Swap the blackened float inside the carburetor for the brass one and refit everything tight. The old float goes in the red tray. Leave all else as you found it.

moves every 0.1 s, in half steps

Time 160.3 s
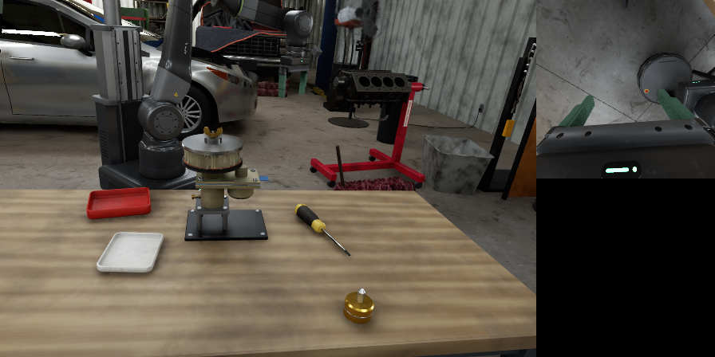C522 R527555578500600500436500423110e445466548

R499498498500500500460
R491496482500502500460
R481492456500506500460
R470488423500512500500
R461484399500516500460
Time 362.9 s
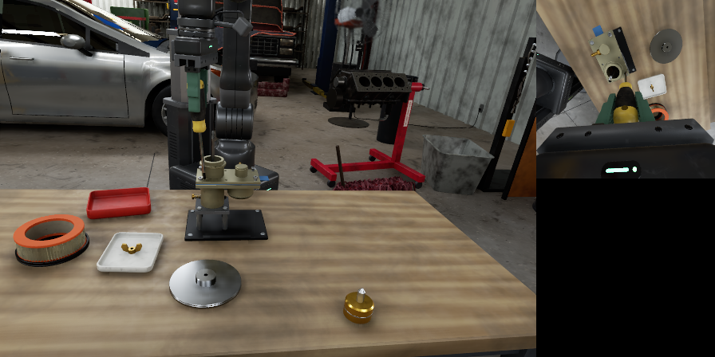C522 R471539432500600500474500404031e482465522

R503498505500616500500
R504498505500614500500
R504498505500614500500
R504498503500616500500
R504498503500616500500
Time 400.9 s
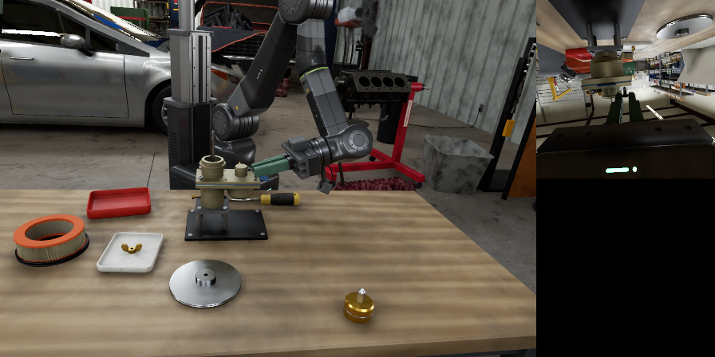C522 R499570435407523471530500404009e524484496

hold
R498502501
R498502501
R498502501
R499502503
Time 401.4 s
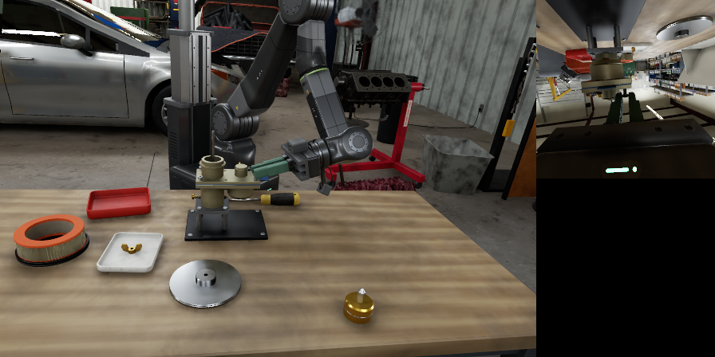C522 R499571435407523471530500404009e524485496

R499504503
R499506503
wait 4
R498498501500500500510
R498498501500500500508
hold
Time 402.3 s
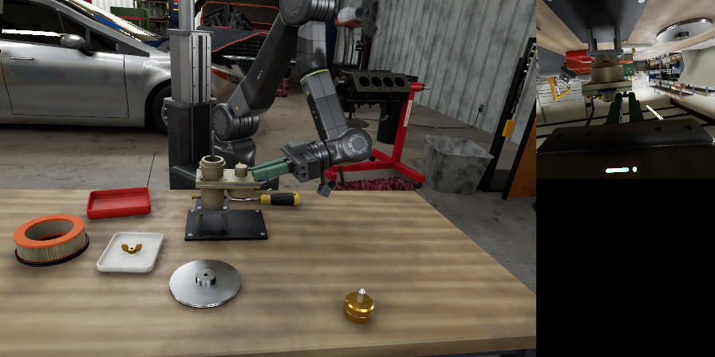C522 R499572435407523471530501404009e524485495

R499500503
hold
hold
R499496503
R500480504
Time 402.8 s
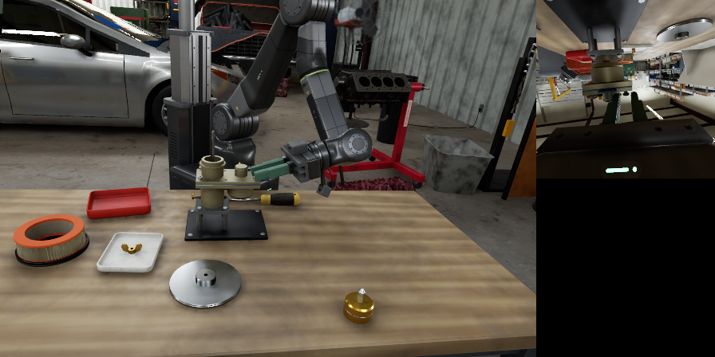C522 R499572435407523471530501404017e524485495

R498464505500500496500
R498468510506502475500
R498482514511504453500
R498488519512506441500
R499490521515506438500
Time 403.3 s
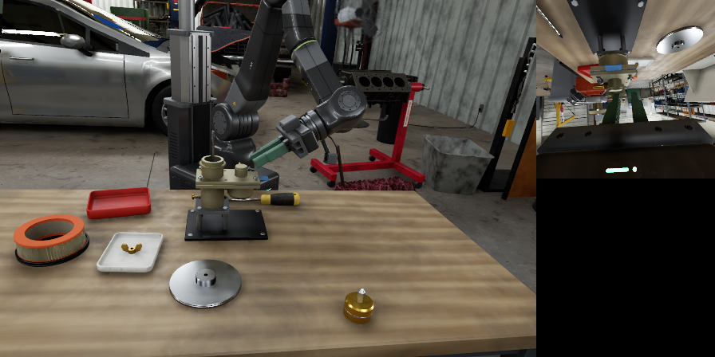C522 R499566438420555477526498404017e512475507

R499494522516506435500
R499498522516506435500
R498502523516506435500
R495506527516506435500
R495510527514506436500
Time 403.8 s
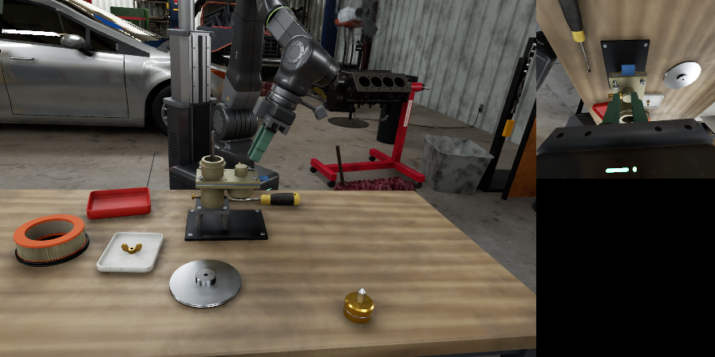C522 R498567444465593491520498402017e494466523

R497514526515506438500
R497514521513506448500
R496510515509504463500
R500504509504502480500
hold
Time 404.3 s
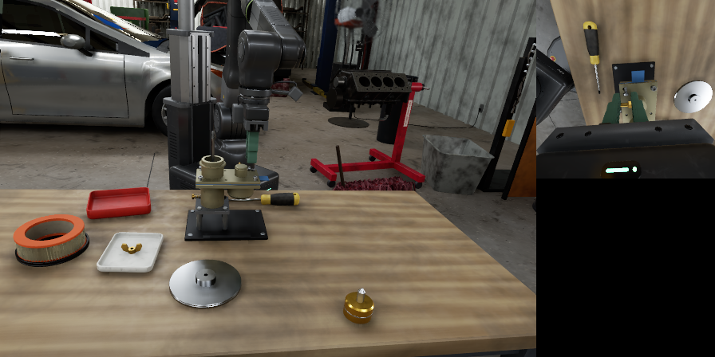C522 R497570448500600499516499401017e486465528

R501500502
hold
R501502502
R503514501502500499500
R505526502
R503528501
